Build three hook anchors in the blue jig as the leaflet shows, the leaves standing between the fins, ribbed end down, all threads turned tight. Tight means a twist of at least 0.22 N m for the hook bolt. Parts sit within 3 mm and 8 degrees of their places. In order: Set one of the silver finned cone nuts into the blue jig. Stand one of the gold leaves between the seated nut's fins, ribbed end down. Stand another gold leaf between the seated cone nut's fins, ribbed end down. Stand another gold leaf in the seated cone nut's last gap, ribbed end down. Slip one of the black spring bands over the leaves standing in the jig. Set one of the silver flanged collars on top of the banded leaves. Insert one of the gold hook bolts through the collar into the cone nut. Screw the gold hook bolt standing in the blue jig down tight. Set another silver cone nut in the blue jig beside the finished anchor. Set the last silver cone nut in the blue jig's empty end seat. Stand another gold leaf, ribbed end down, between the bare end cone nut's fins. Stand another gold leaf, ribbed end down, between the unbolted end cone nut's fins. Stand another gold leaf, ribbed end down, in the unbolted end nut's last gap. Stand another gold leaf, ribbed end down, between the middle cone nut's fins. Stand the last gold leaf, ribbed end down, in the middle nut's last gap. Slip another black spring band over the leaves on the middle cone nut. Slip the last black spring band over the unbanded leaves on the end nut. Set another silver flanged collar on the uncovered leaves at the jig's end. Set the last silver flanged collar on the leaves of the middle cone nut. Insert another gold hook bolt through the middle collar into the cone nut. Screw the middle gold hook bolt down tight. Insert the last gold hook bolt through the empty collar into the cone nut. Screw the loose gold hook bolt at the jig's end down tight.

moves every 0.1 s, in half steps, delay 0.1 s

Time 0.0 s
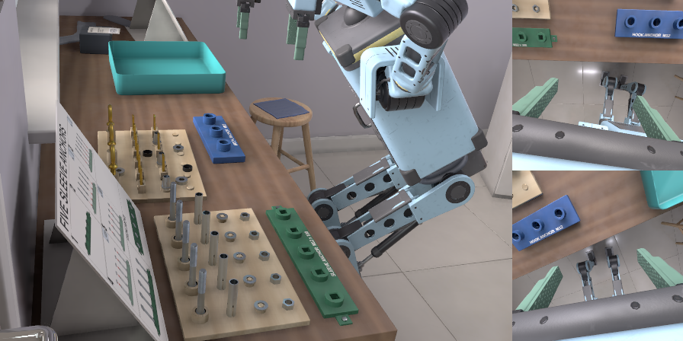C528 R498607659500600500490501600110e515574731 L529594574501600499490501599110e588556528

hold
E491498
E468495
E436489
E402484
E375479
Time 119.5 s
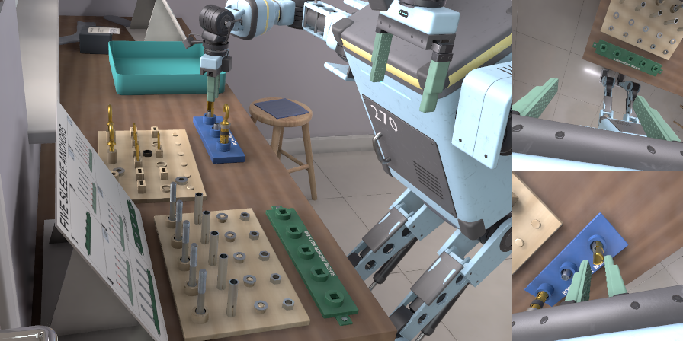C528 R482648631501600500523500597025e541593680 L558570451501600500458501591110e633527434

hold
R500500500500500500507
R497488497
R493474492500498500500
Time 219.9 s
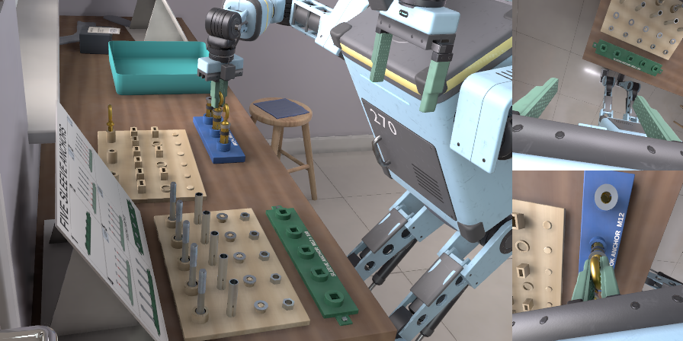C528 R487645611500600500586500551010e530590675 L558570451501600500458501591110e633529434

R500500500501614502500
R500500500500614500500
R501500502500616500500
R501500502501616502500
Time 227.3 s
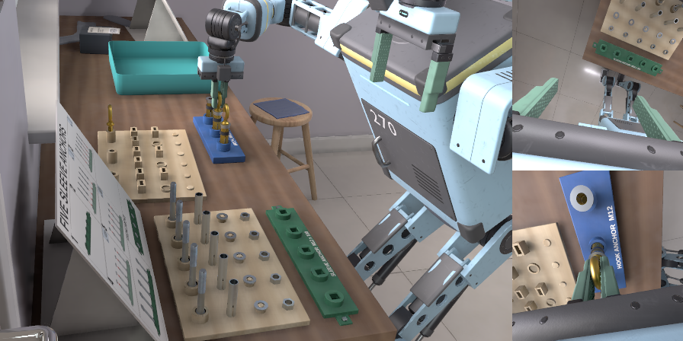C528 R487645611500600500596500530010e530590675 L558570451501600500458501591110e633529434

R500500500500502500511
hold
hold
hold
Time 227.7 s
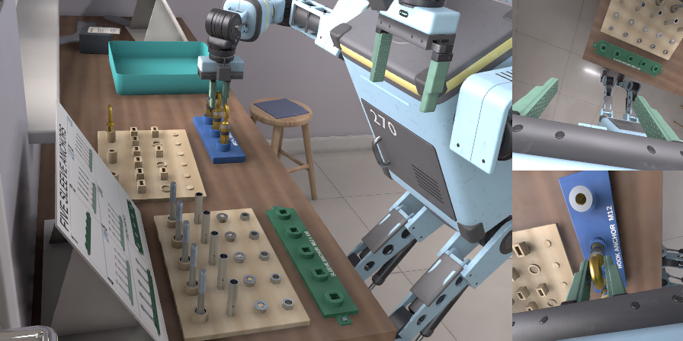C528 R487645611500600500596500528021e530590675 L558570451501600500458501591110e633529434

R500496500500500500513
R500482500
R500462500
R500442500
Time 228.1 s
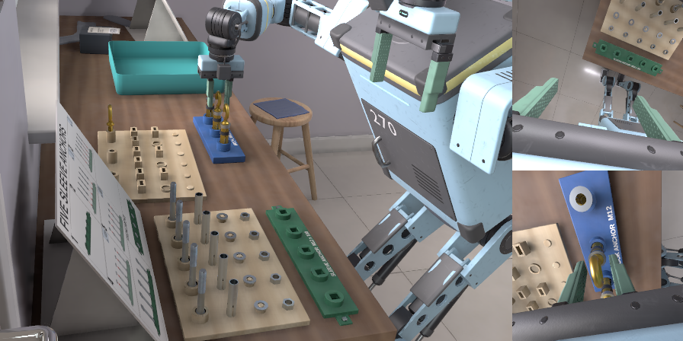C528 R487643611500600500596500528034e530590675 L558570451501600500458501591110e633529434

R498434501
R488452502
R472478505
R440496511500502500500
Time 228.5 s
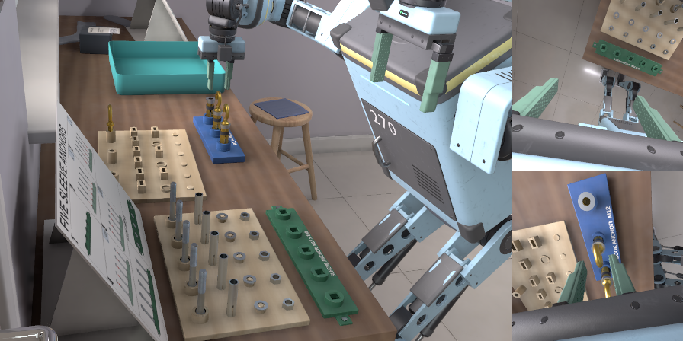C528 R486631611500600500596500528034e528593674 L558570451501600500458501591110e633529434

R408502513e447564458
R382502506e427564435
R367500497502502499500e418544421
R361502479e415516412
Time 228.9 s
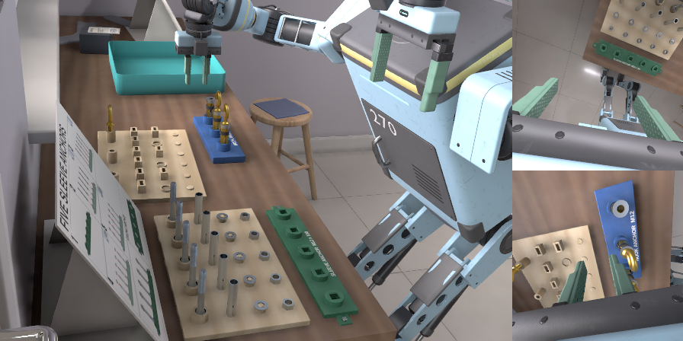C528 R468631613500600499596500527034e517605665 L558570451501600500458501591110e633529434

R363502466503502501500e418488407
R373502452e425470404
R383500443501502504500e433454402
R396500439e444448403
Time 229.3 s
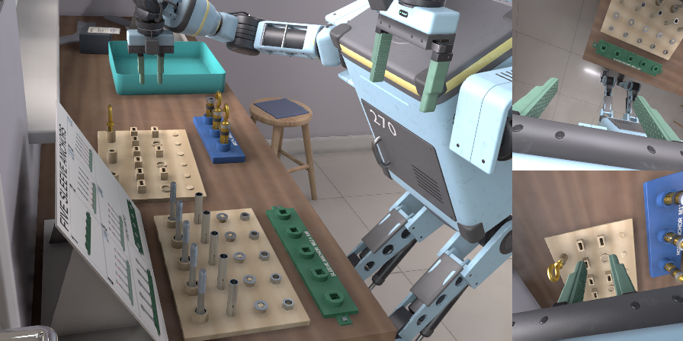C528 R440631606502600500596498526034e499605645 L558570451501600500458501591110e633529434

R411504438501502504500e455458399
R437512453e470474419
R464520472e487496452
R484518490e497504484
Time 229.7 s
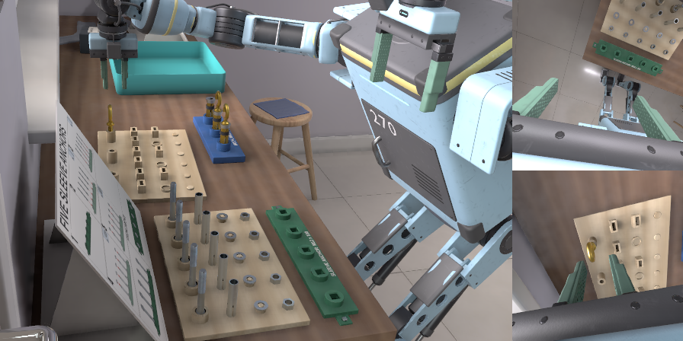C528 R422632594501600500597499525034e490596624 L558570451501600500458501591110e633529434

hold
hold
hold
R500510500498502501500
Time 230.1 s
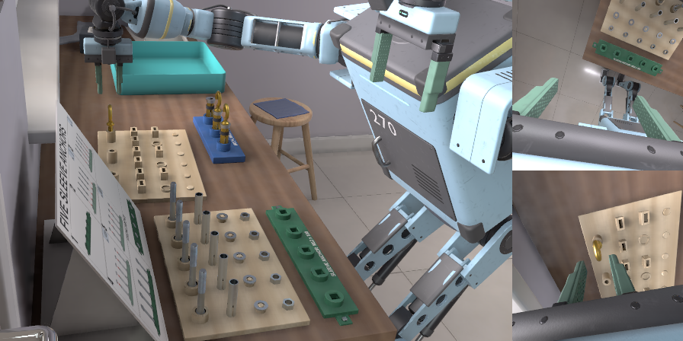C528 R420634593500600500597500525034e489596622 L558570451501600500458501591110e633529434

R500522500
R500540500
R500556500
R500564500
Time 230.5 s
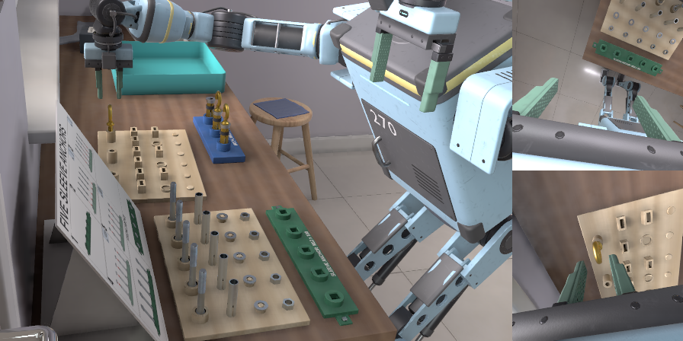C528 R420639592500600499597500524034e489599623 L558570451501600500458501591110e633529434

R500562500
R500546500
R500528500
R500514500
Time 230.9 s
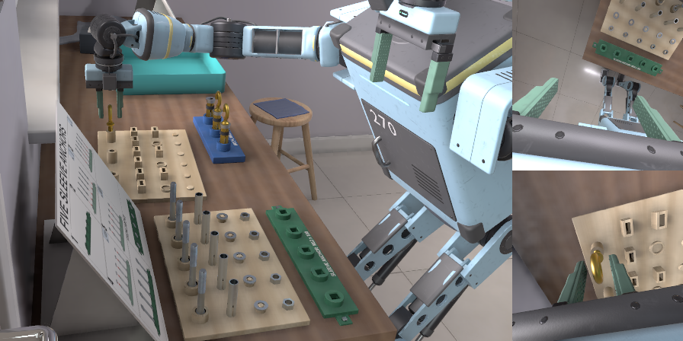C528 R420651592500600499597500524034e490604624 L558570451501600500458501591110e633529434

R500508500500500500466
hold
hold
hold
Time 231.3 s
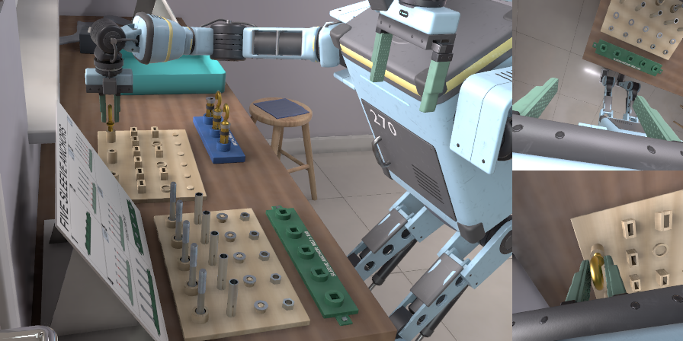C528 R420653592500600499597500524013e490605624 L558570451501600500458501591110e633529434

R500496500
R500482500
R502464499
R506438504
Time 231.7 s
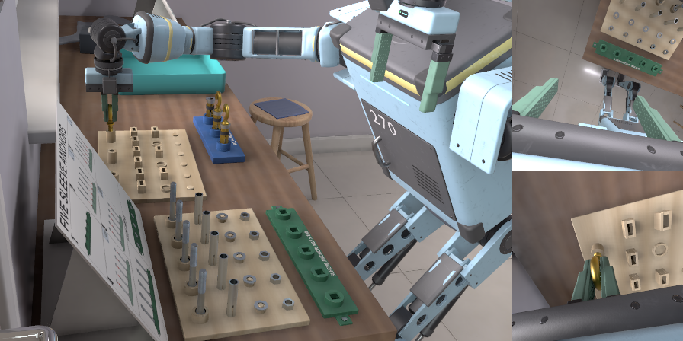C528 R420652592500600499597500524010e490605624 L558570451501600500458501591110e633529434

R516416510500498500500
R542410526499492498500
R568418543500486500500
R590446559500482500500e550484610
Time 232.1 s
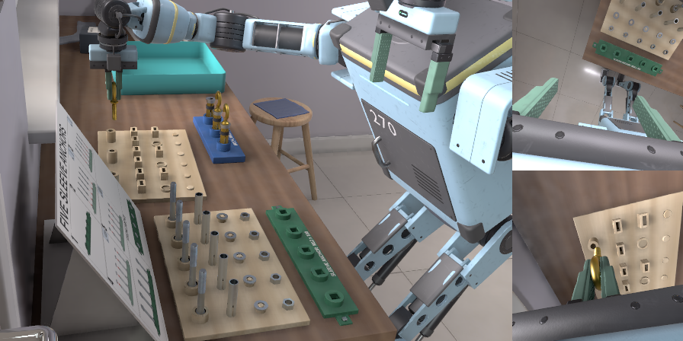C528 R424636595500600499596501527010e491599629 L558570451501600500458501591110e633529434

R605472567499480498500e565486618
R616490574499478496500
R619498577501476497500
R621502577501476497500
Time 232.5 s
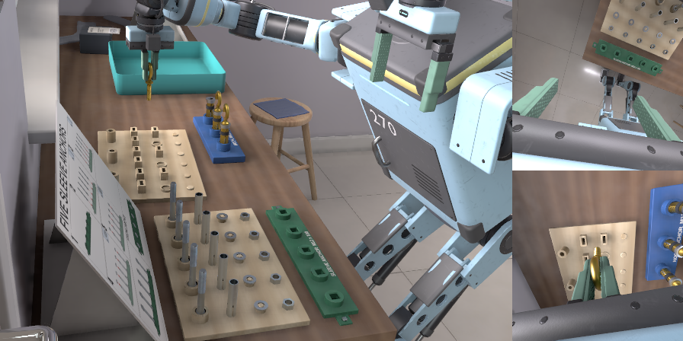C528 R445628609499600499592501540010e505596654 L558570451501600500458501591110e633529434

R623502576499476498500
R613500571499478498500
R597500561499480498500
R568506541499486498500
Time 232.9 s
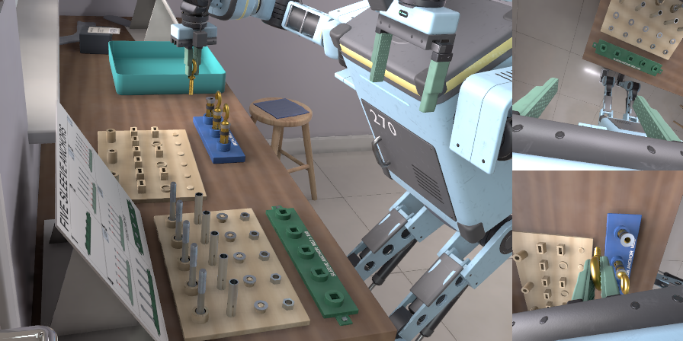C528 R470628625499600500583501555010e528592674 L558570451501600500458501591110e633529434

R539514523499492498500
R516512510
hold
R501500502
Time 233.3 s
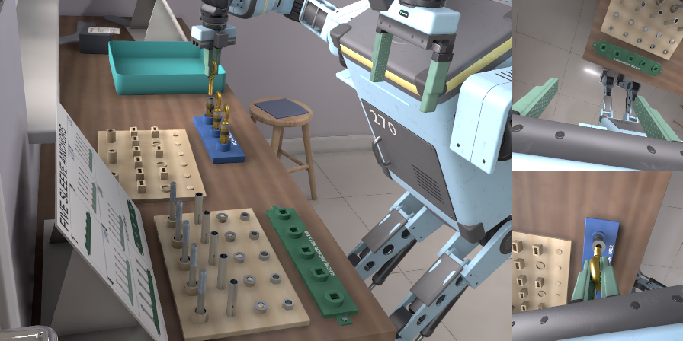C528 R480630631500600500579501561010e539588679 L558570451501600500458501591110e633529434

hold
R500500500
R500502500
R502506499
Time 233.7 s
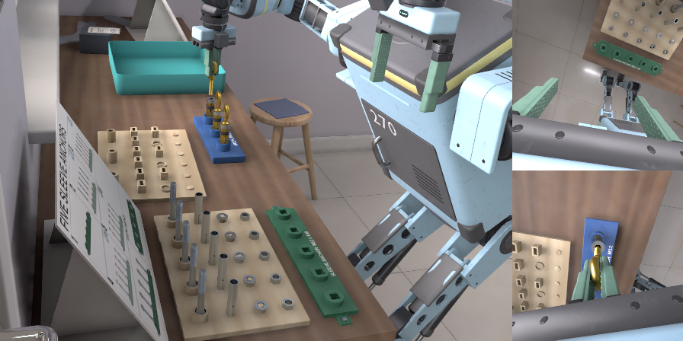C528 R480630631500600500579501561010e540587680 L558570451501600500458501591110e633529434

R502508499
R502508499
R502508499
R500510500
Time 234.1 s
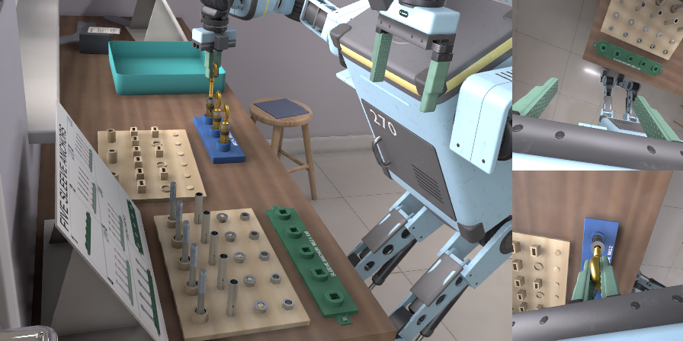C528 R481632631500600499579501561010e540587680 L558570451501600500458501591110e633529434

R500510500
R500510500
R500510500
R500510500
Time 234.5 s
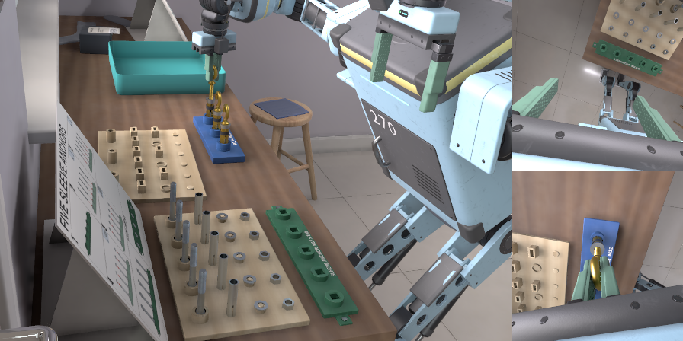C528 R481634631500600499579501561010e540587680 L558570451501600500458501591110e633529434

R500512500
R500512500
R500510500
R500510500
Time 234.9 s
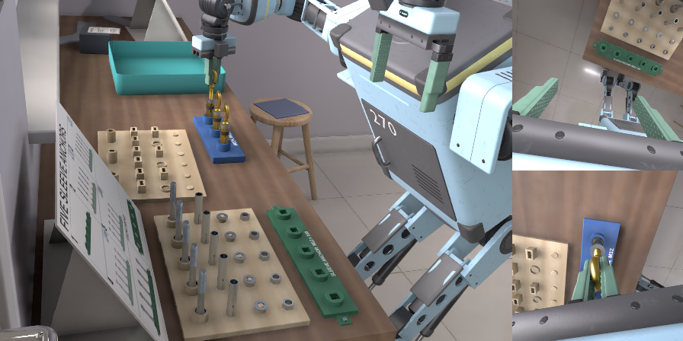C528 R481637631500600500579501561010e541587680 L558570451501600500458501591110e633529434

R500510500
R500510500
R500512500
R500512500
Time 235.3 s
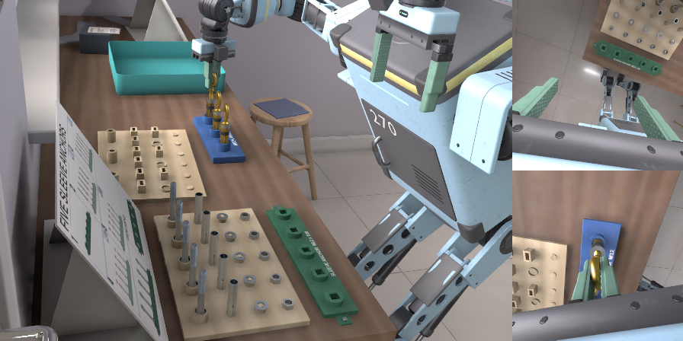C528 R481639631500600499579501561010e541587680 L558570451501600500458501591110e633529434

R500510500
R500510500
R502512499
R502510499
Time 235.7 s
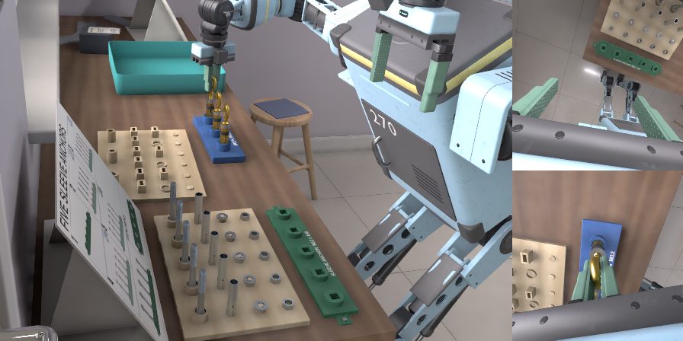C528 R480642631500600500579501561010e541587680 L558570451501600500458501591110e633529434

R500506500
hold
hold
R500504500500548500500
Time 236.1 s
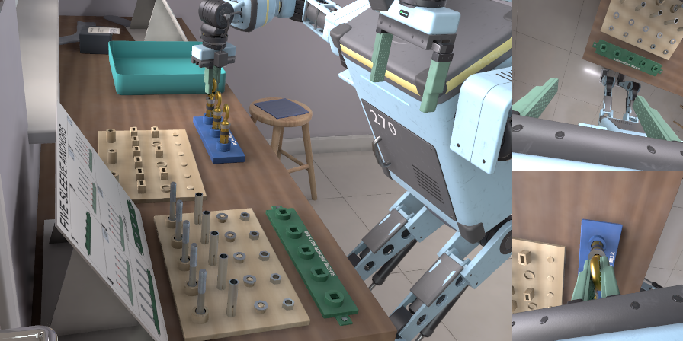C528 R481643631500600500579500561010e541587680 L558570451501600500458501591110e633529434

R498504501500598500500
R498504501500618500500
R499504498500620500500e498506501
R502502499500620500500
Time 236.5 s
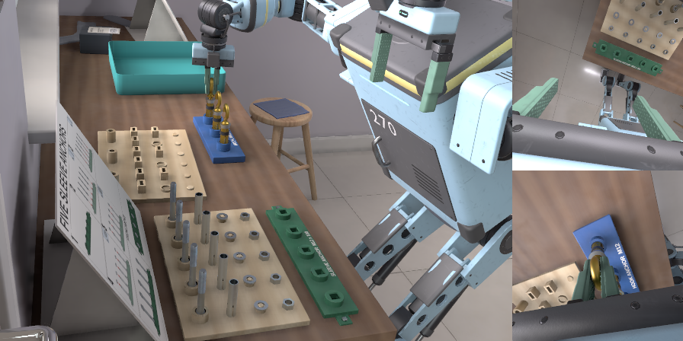C528 R480643631500600500600500498010e541587680 L558570451501600500458501591110e633529434

R500502500498620501500
R500502500498620501500
R500502500500620500500
R500502500500620500500
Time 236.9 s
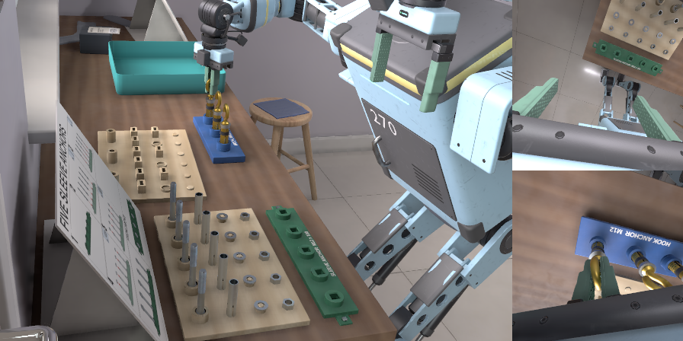C528 R480643631500600500562500421010e541587680 L558570451501600500458501591110e633529434

R500502500498620501500e503504501
R500502500498620501500
R500502500500620500500
R500502500500620500500
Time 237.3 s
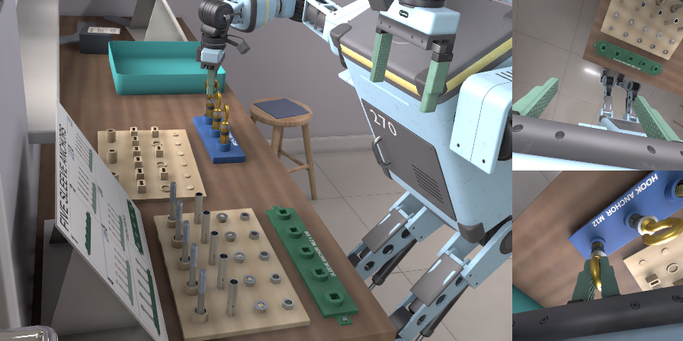C528 R481644631500600499478499402010e541587680 L558570451501600500458501591110e633529434

R500502500500620500500
R500502500498620501500
R500502500498620501500e503502501
R500502500500620500500
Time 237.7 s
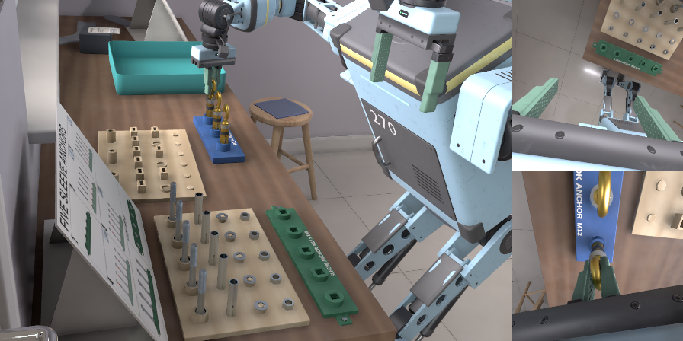C528 R481644631499600499411499455010e541586680 L558570451501600500458501591110e633529434

R500502500500604500540
R500500500500522500540
R500500500500436500540
R500498500500394500530
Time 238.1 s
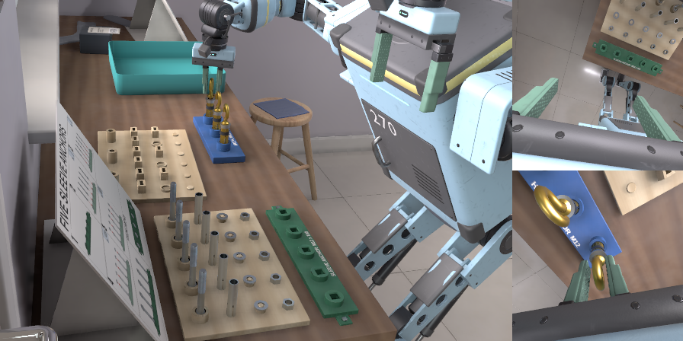C528 R481644631499600499400499494031e541586680 L558570451501600500458501591110e633529434

R500498500500386500500e497506499
R500500500502384499500
R499500498500384500500
R500500500500384500500
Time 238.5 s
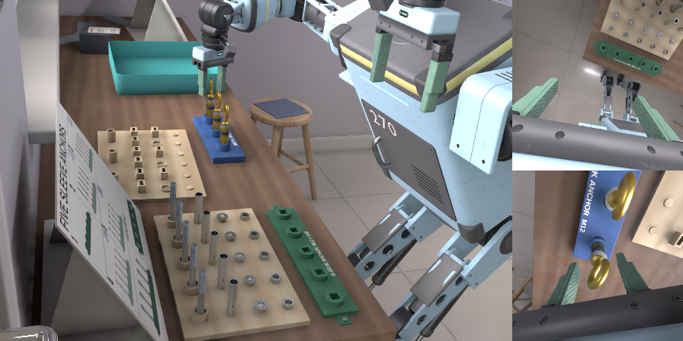C528 R481644631500600499438499422054e541587680 L558570451501600500458501591110e633529434

R500500500500384500500
R500500500500384500500
R500500500500384500500e501506502
R500500500500384500500
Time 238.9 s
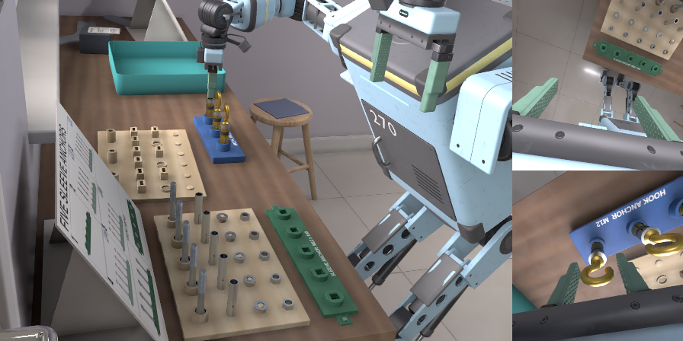C528 R481644631500600499519499402054e541586680 L558570451501600500458501591110e633529434

R500500500500384500500
R501502502502386499500
R500500500500386500500
R500500500500420500460
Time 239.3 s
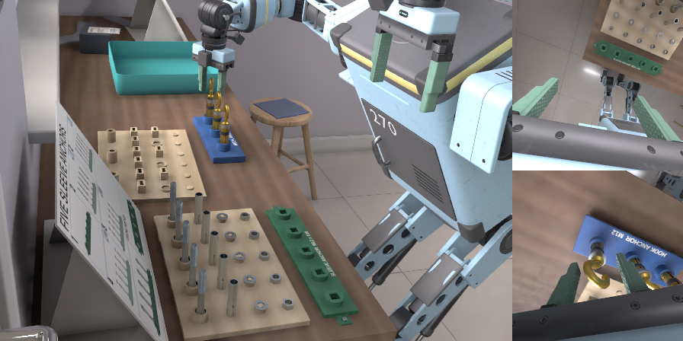C528 R481644631500600500586500449054e541587680 L558570451501600500458501591110e633529434

R500500500500506500460
R500502500500582500460e497506499
R500502500500612500460
R500500500500616500500
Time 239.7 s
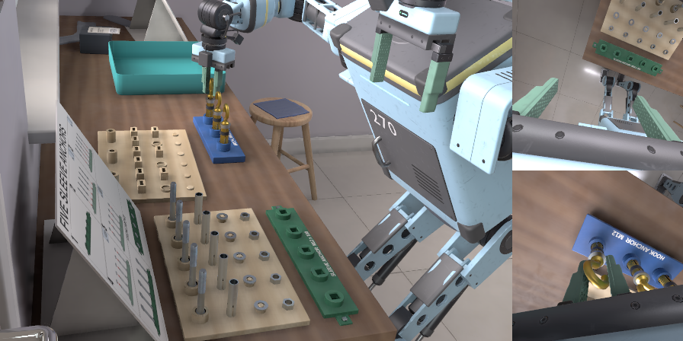C528 R481644631500600499577499436019e541587680 L558570451501600500458501591110e633529434

R500500500500616500500
R500500500500616500500
R500500500500616500500
R500500500500616500500e503506503
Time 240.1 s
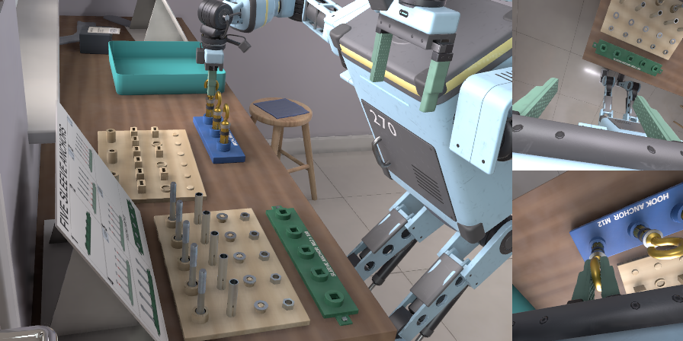C528 R481644631500600499503499400010e541587680 L558570451501600500458501591110e633529434

R500500500501616502500
R500500500501616502500
R500500500500616500500
R500500500500616500500
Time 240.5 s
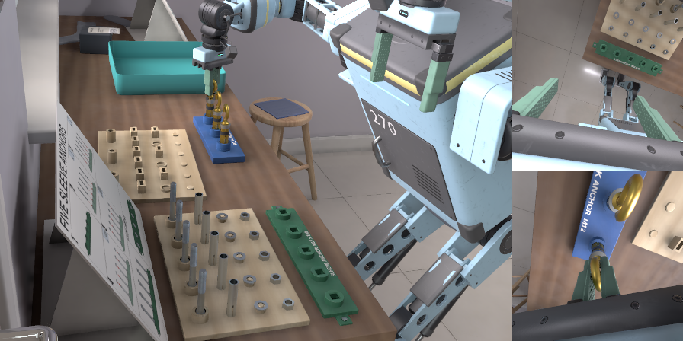C528 R481644631499600499426499433010e541587680 L558570451501600500458501591110e633529434

R500500500500616500500
R500500500500614500540
R500500500500556500540
R500498500500466500540e503506503
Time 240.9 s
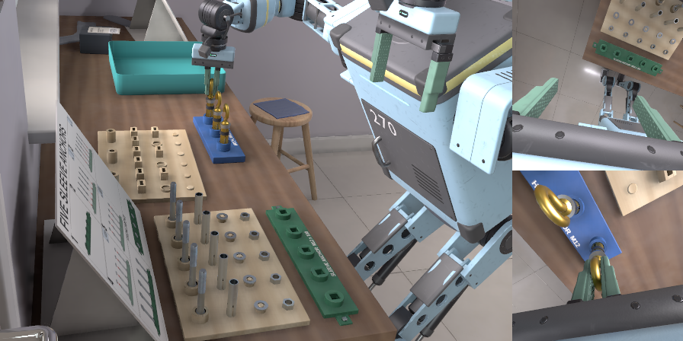C528 R480644631499600499400499506018e541586680 L558570451501600500458501591110e633529434

R500498500500404500529
R500498500500386500500
R500502500502384499500
R500500500500384500500
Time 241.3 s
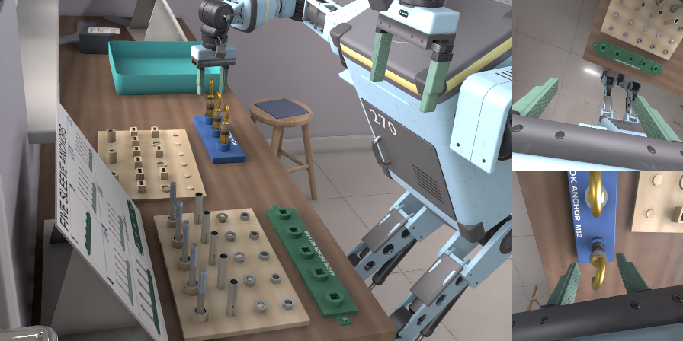C528 R481644631500600499417499444054e541587680 L558570451501600500458501591110e633529434

R500500500500384500500
R500500500500384500500e497506499
R500500500500384500500
R500500500500384500500
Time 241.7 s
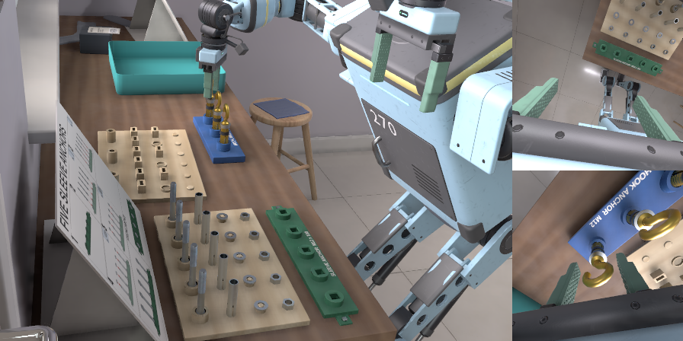C528 R480644631500600499489499401054e541587680 L558570451501600500458501591110e633529434

R501500502500386500500
R500500500500386500500
R500500500500384500500e501506502
R500500500500384500500
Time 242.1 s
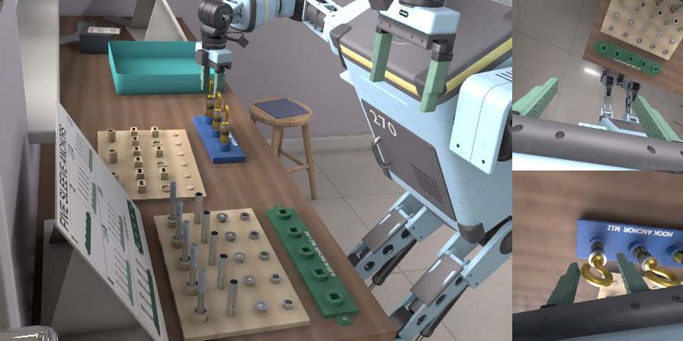C528 R481644631500600499567499426054e541587680 L558570451501600500458501591110e633529434

R500500500500394500460
R500500500500470500460
R500500500500558500460
R500502500500606500464
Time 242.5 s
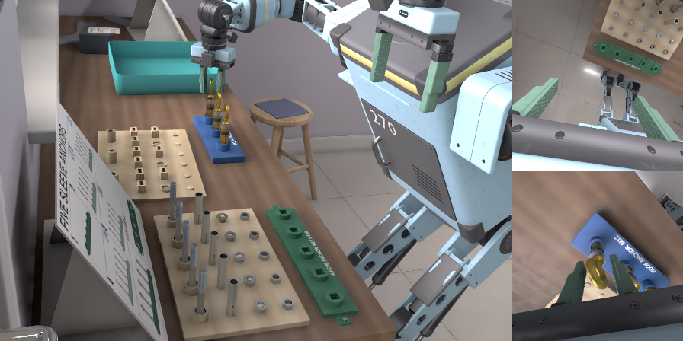C528 R480644631500600499592500461029e541587680 L558570451501600500458501591110e633529434

R500502500500616500500
R500500500500616500500e497504499
R502500499500616500500
R502500499500616500500
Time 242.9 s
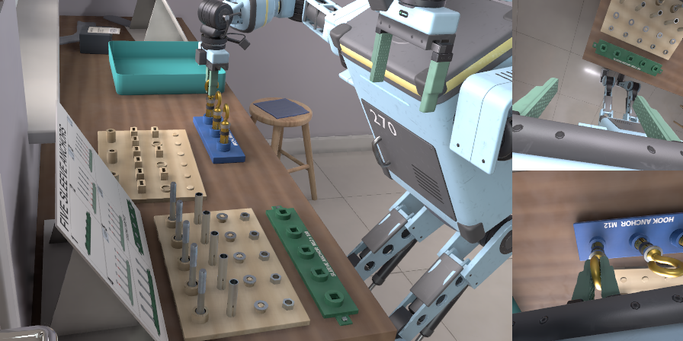C528 R480644631500600499532499405010e541587680 L558570451501600500458501591110e633529434

R502500499500616500500
R500500500500616500500
R500500500498616501500
R500500500498616501500e500504500
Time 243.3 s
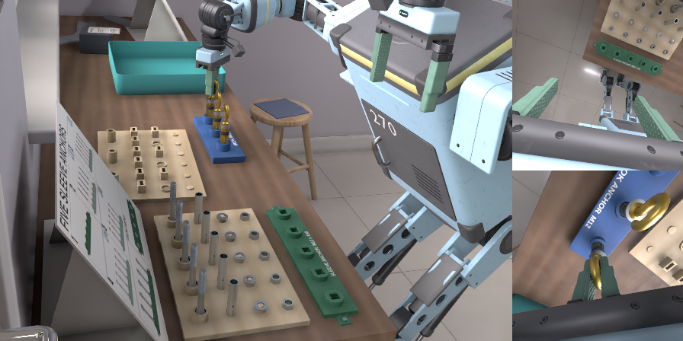C528 R481644631499600499449499414010e541586680 L558570451501600500458501591110e633529434

R500500500500614500500
R499500498500614500500
R500500500500616500500
R500500500500602500500
